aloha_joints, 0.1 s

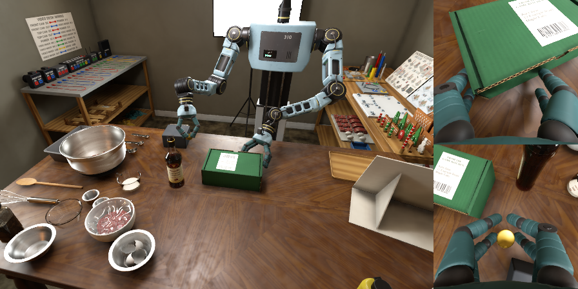R joints 27 14 9 84 27 -85 56, 609 -318 1026, 49 23 -84, 43 -90 1, 6, tips 18 -13 128, 19 9 127, -19 21 131, -19 -21 131. L joints 44 15 -77 77 5 -48 151, 583 -26 933, 70 -25 -67, -34 -94 0, 102, tips 18 59 131, 19 -59 131, -19 -59 131, -19 59 131. Torso joints 857. Base. Camera 1423 59 1581, -79 -24 -56, -29 96 -1
[0.770, 0.254, -1.343, 1.336, 0.094, -0.831, 2.631, 0.91, 0.018, 0.059, 0.131, 0.019, -0.059, 0.131, -0.019, -0.059, 0.131, -0.019, 0.059, 0.131, 0.463, 0.243, 0.163, 1.471, 0.478, -1.490, 0.982, 0.05, 0.018, -0.013, 0.128, 0.019, 0.009, 0.127, -0.019, 0.021, 0.131, -0.019, -0.021, 0.131, 0.857, 0.000, 0.000, 0.000]

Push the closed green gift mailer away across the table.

[0.799, 0.084, -1.291, 1.014, -0.004, -0.637, 2.643, 0.89, 0.018, 0.058, 0.131, 0.019, -0.058, 0.132, -0.019, -0.059, 0.131, -0.019, 0.060, 0.131, 0.463, 0.243, 0.164, 1.472, 0.479, -1.492, 0.982, 0.05, 0.018, -0.013, 0.128, 0.019, 0.008, 0.127, -0.019, 0.009, 0.126, -0.019, -0.009, 0.126, 0.857, 0.000, 0.000, 0.000]
